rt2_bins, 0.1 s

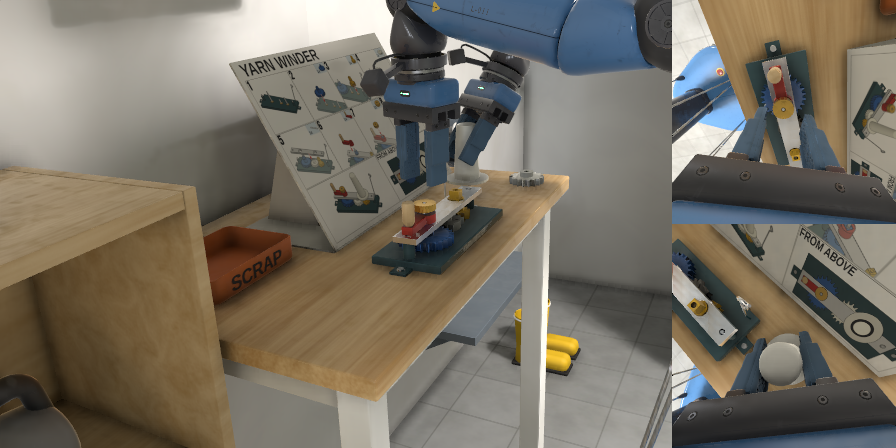R 502 -127 76, 33 45 -83, 81 -59 0, 37. L 455 119 114, 0 0 -100, 92 -38 0, 41. Base. Camera 79 903 357, 52 -79 -33, -85 -53 -8

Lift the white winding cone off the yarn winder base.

0 128 128 122 128 128 128 181 128 128 128 128 128 128 143 128 128 128
